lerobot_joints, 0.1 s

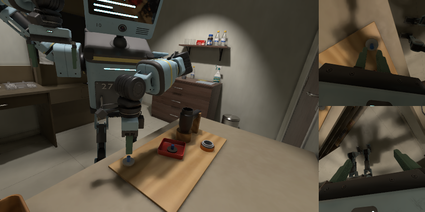R joints 20 134 39 124 138 -83 50, 349 -255 308, 0 0 -100, 0 -100 0, 110. L joints 130 -1 -110 64 -72 77 142, 572 -27 69, 0 1 -100, -99 16 0, 25. Torso joints 363. Base. Camera 1013 -116 375, -87 37 -32, 36 93 9
{"right_j1.pos": 20.4, "right_j2.pos": 133.9, "right_j3.pos": 39.1, "right_j4.pos": 123.8, "right_j5.pos": 138.3, "right_j6.pos": -83.2, "right_j7.pos": 50.3, "right_grip.pos": 100, "left_j1.pos": 130.2, "left_j2.pos": -0.6, "left_j3.pos": -110.4, "left_j4.pos": 64.4, "left_j5.pos": -71.9, "left_j6.pos": 76.7, "left_j7.pos": 141.9, "left_grip.pos": 22, "t1.pos": 362.8, "forward.pos": 0.0, "left.pos": 0.0, "turn_left.pos": 0.0}

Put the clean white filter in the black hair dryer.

{"right_j1.pos": 20.4, "right_j2.pos": 133.9, "right_j3.pos": 39.1, "right_j4.pos": 123.8, "right_j5.pos": 138.4, "right_j6.pos": -83.2, "right_j7.pos": 50.3, "right_grip.pos": 100, "left_j1.pos": 128.2, "left_j2.pos": -0.9, "left_j3.pos": -111.4, "left_j4.pos": 64.1, "left_j5.pos": -73.1, "left_j6.pos": 75.0, "left_j7.pos": 142.0, "left_grip.pos": 22, "t1.pos": 362.8, "forward.pos": -0.1, "left.pos": 0.0, "turn_left.pos": 0.0}
